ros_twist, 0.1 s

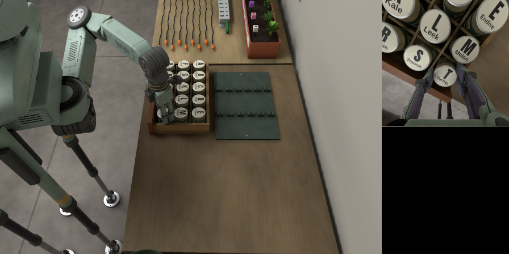R 497 60 77, 1 0 -100, 37 -93 1, 46. Base. Camera 491 -619 930, 8 57 -82, 98 -19 -3

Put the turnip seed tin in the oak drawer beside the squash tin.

twist: {linear: {x: 0.000, y: 0.000, z: 0.000}, angular: {x: 0.00, y: -0.01, z: 0.09}}
gripper: {position: 0.057}
cmd_vel: {linear: {x: 0.000, y: 0.000}, angular: {z: 0.00}}
